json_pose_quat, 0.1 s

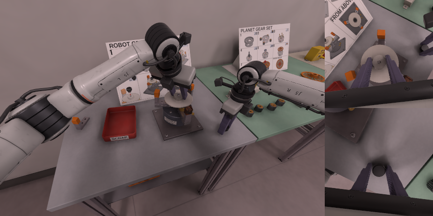R 516 -274 15, 0 0 -100, 64 -77 0, 41. L 578 -75 152, 43 -26 -86, -51 -86 0, 39. Head -1 43. Camera 153 -2 475, 73 -1 -68, -2 -100 0
{"right": {"position": [0.516, -0.274, 0.015], "rotation": [0.000, 0.940, 0.340, 0.001], "gripper": 0.041}, "left": {"position": [0.578, -0.075, 0.152], "rotation": [0.070, 0.931, -0.256, 0.251], "gripper": 0.039}, "head": [-0.020, 0.751]}

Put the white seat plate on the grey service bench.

{"right": {"position": [0.516, -0.274, 0.026], "rotation": [0.000, 0.940, 0.341, 0.001]}, "left": {"position": [0.579, -0.075, 0.162], "rotation": [0.070, 0.931, -0.256, 0.250], "gripper": 0.000}, "head": [-0.023, 0.750]}
